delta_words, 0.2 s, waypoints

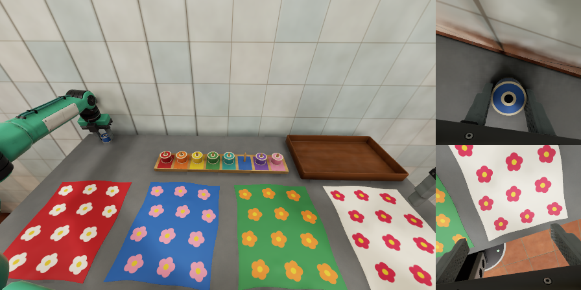R 456 314 202, 0 100 0, 98 0 -20, 110. L -519 506 679, -3 98 19, 100 1 9, 41. Base. Head 11 39. Camera 526, 0 63 77, 100 0 0

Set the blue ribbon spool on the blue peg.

R right 0 L right 1 tipaway 0 close 5 B500500500
